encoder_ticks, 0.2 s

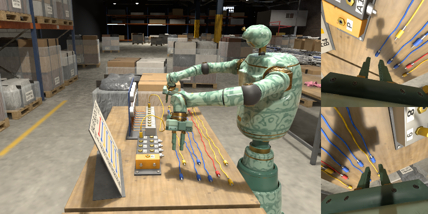R joints 86 50 -91 80 98 -107 -11, 550 -415 102, 7 -37 -93, 97 -18 14, 24. L joints 92 48 -97 74 102 -103 -16, 570 425 120, 7 35 -93, -97 -19 -15, 24. Torso joints 358. Base. Camera 688 1447 610, -4 -96 -28, -100 4 1
3021,2613,1012,2962,3166,829,1925,24,3091,2590,944,2891,3205,874,1868,24,358,0,0,2048

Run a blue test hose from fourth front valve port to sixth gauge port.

3000,2563,978,2927,3132,795,1904,24,3054,2556,916,2860,3156,863,1826,24,358,0,0,2048
